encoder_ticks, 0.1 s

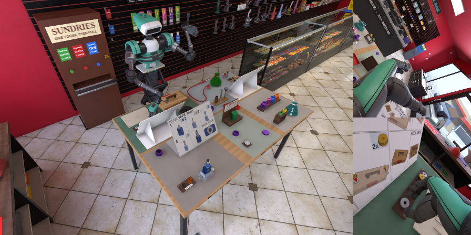R joints 59 32 -73 60 29 -87 112, 572 -340 37, 0 -3 -100, 20 -98 3, 28, tips 15 25 124, 24 68 126, 6 68 126, -10 40 66, -21 39 60. L joints 58 29 3 132 44 -88 121, 449 179 687, 56 -82 14, -83 -53 18, 96, tips 15 12 123, 21 -106 124, 4 -106 125, -13 -107 122, -28 -104 102. Torso joints 332. Base. Camera 1751 -943 1136, -62 45 -65, 60 80 -2
2718,2414,1212,2734,2380,1055,3320,28,15,25,124,24,68,126,6,68,126,-10,40,66,-21,39,60,2703,2380,2080,3550,2548,1048,3419,96,15,12,123,21,-106,124,4,-106,125,-13,-107,122,-28,-104,102,332,0,0,2048

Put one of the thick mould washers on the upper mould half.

2712,2395,1211,2697,2374,1076,3318,28,15,25,124,24,68,126,6,68,126,-10,40,66,-21,39,60,2703,2380,2080,3550,2548,1048,3419,96,15,12,123,21,-106,124,4,-106,125,-13,-107,122,-28,-104,102,332,0,0,2048
